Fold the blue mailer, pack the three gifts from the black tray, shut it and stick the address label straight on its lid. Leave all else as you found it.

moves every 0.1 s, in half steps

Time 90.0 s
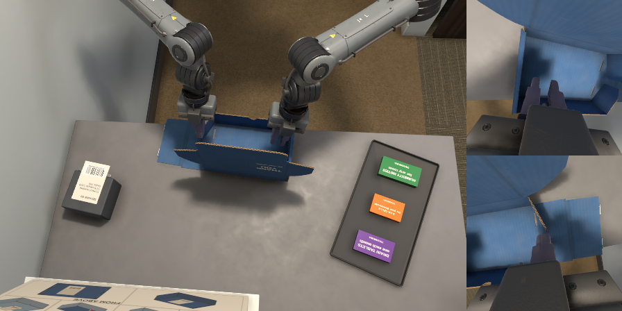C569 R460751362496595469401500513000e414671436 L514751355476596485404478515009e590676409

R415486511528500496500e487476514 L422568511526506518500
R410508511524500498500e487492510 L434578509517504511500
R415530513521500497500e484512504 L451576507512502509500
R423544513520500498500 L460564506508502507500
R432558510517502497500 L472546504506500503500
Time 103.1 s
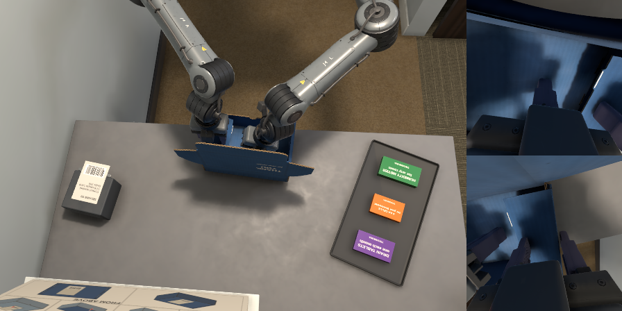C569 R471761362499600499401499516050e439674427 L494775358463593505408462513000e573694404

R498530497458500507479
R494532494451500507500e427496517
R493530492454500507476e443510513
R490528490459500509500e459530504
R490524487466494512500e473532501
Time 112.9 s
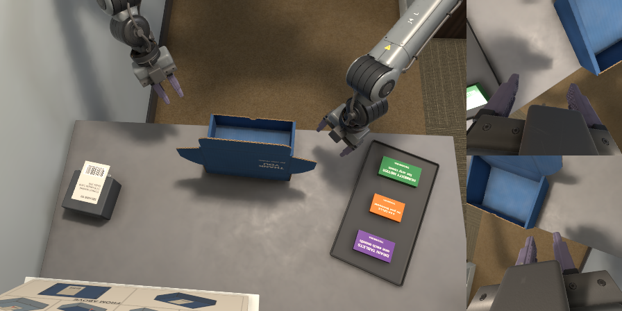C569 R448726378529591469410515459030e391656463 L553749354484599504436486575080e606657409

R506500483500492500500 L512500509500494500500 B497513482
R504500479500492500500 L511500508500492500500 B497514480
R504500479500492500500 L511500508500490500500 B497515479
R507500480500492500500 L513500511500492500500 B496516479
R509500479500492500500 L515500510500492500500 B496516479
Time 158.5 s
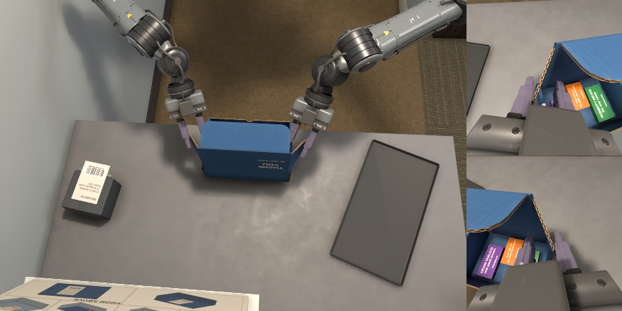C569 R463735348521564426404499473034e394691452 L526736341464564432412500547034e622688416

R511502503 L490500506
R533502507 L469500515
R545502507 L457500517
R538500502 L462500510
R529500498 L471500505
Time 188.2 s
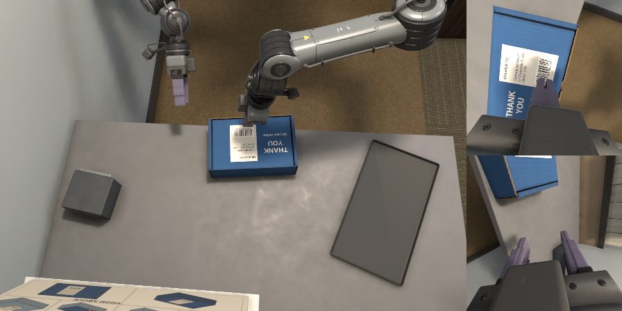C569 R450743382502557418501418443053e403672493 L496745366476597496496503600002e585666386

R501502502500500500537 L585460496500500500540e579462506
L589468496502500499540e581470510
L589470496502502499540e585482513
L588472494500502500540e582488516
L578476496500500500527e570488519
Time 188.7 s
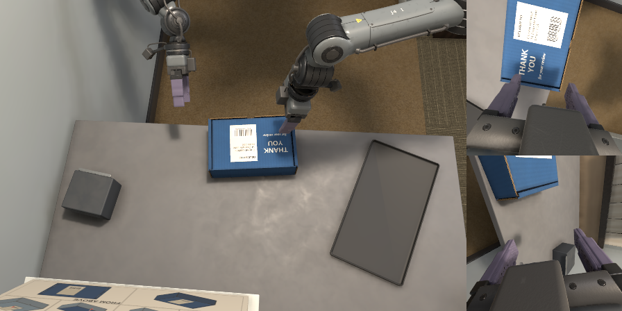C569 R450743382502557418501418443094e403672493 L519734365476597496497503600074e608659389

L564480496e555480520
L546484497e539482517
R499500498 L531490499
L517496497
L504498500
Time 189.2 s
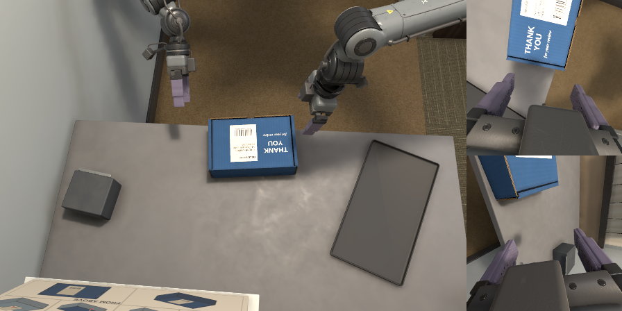C569 R450743382502557418501418443094e403672493 L533730364476597496496503600093e619656393

hold
hold
hold
hold
hold
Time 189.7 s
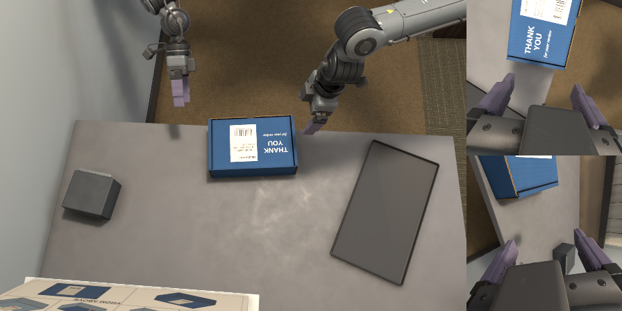C569 R450743382502557418501418443094e403672493 L533730365476597496496503600093e619656393

hold
hold
hold
hold
hold
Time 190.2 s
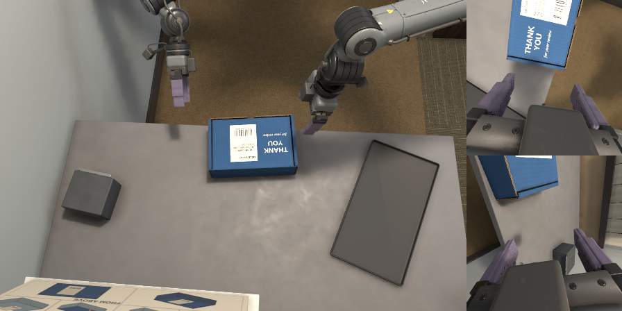C569 R450743382502557418501418443094e403672493 L533730365476597496496503600093e619656393

done
